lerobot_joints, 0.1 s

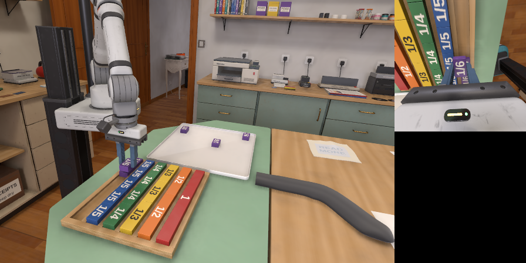R joints 61 37 103 0 40 -139, 315 -468 926, -1 2 -100, -98 21 1, 29. Torso joints 544. Base. Camera 547 -1098 1295, -4 93 -37, 100 6 6
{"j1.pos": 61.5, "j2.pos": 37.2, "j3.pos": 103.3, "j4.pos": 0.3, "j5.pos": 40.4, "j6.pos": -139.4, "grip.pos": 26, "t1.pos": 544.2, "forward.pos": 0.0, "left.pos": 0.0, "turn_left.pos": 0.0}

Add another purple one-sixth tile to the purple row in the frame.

{"j1.pos": 64.4, "j2.pos": 38.8, "j3.pos": 100.7, "j4.pos": 0.2, "j5.pos": 40.7, "j6.pos": -141.7, "grip.pos": 17, "t1.pos": 544.2, "forward.pos": 0.0, "left.pos": 0.0, "turn_left.pos": 0.0}
